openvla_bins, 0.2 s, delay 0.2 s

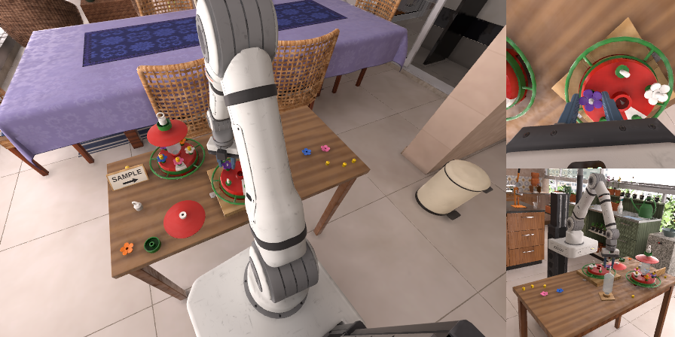R -100 -15 837, 0 61 79, 98 16 -12, 39. Base. Head -31 52. Camera 740, 0 -62 -79

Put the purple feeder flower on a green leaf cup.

128 128 127 128 128 128 118 128 128 128 128 128
